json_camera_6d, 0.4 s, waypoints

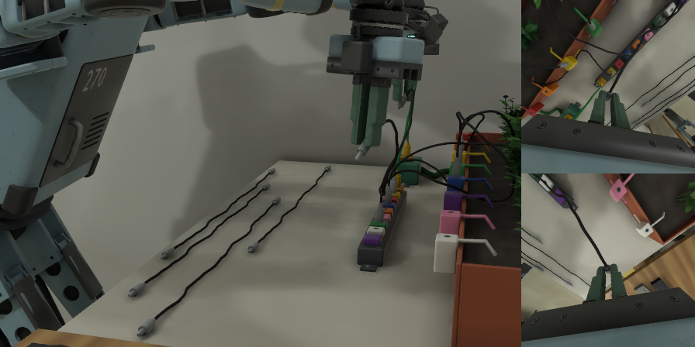R 131 -47 915, -8 98 16, 69 17 -70, 11. L 261 -145 1357, -1 97 24, -97 5 -23, 11. Base. Camera 386, 0 -98 -22
{"right": {"position": [0.131, -0.047, 0.915], "rotation": [0.720, -0.051, 0.692, 0.690, 0.169, -0.704], "gripper": 0.011}, "left": {"position": [0.261, -0.145, 1.357], "rotation": [0.237, 0.238, -0.942, -0.971, 0.050, -0.232], "gripper": 0.011}, "base": [0.000, 0.000, 0.000]}

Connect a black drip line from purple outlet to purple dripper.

{"right": {"position": [0.196, -0.061, 0.941], "rotation": [0.847, -0.374, 0.378, 0.472, 0.199, -0.859], "gripper": 0.000}, "left": {"position": [0.286, -0.122, 1.283], "rotation": [0.465, -0.163, -0.870, -0.867, 0.114, -0.484], "gripper": 0.000}, "base": [0.000, 0.000, 0.000]}
